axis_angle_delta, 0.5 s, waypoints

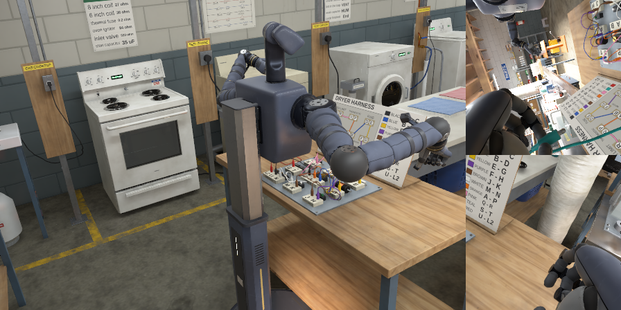R 319 -430 273, -6 34 -94, 98 17 0, 13, tips 17 27 107, 17 67 108, 7 43 74, -10 40 66, -21 40 59. L 408 524 428, 77 -44 -45, 48 88 -4, 0, tips 19 -36 105, 19 -56 107, 6 -45 63, -10 -43 56, -22 -42 51. Base. Camera -752 -1227 865, 41 83 -38, 88 -47 -8

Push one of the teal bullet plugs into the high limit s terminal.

right position: 0.0 0.0 0.0; gripper: 1.3; thumb: 0.0 0.0 -0.1; index: 0.0 0.0 0.0; middle: 0.0 0.1 0.0; ring: 0.0 0.0 0.0; little: 0.0 0.0 0.0
left position: 0.1 0.7 -7.9; rotation: 0.50 0.31 -0.81 0.8; thumb: 0.1 -1.5 -0.7; index: 0.3 1.5 -1.1; middle: 0.0 0.0 0.0; ring: 0.0 0.0 -0.1; little: 0.0 0.0 0.0
